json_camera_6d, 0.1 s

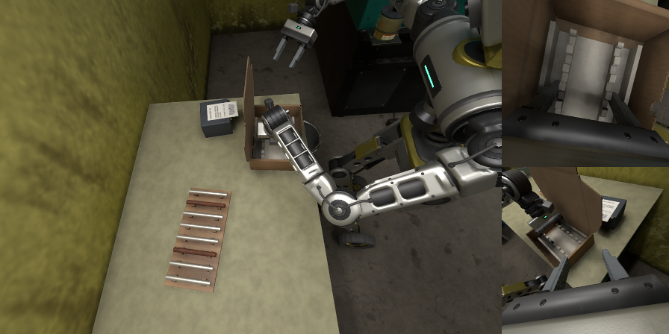R 119 -376 810, -48 83 30, -75 -56 36, 60. L 86 -105 842, 9 14 99, 100 1 -10, 89. Base. Camera 723, -7 -47 -88
{"right": {"position": [0.119, -0.376, 0.810], "rotation": [-0.466, 0.047, -0.883, -0.746, -0.558, 0.364], "gripper": 0.060}, "left": {"position": [0.086, -0.105, 0.842], "rotation": [0.027, -0.990, 0.137, 0.995, 0.014, -0.095], "gripper": 0.089}, "base": [0.000, 0.000, 0.000]}

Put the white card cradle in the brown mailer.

{"right": {"position": [0.119, -0.376, 0.810], "rotation": [-0.467, 0.047, -0.883, -0.745, -0.558, 0.364], "gripper": 0.060}, "left": {"position": [0.086, -0.105, 0.843], "rotation": [0.027, -0.990, 0.137, 0.995, 0.014, -0.094], "gripper": 0.101}, "base": [0.000, 0.000, 0.000]}
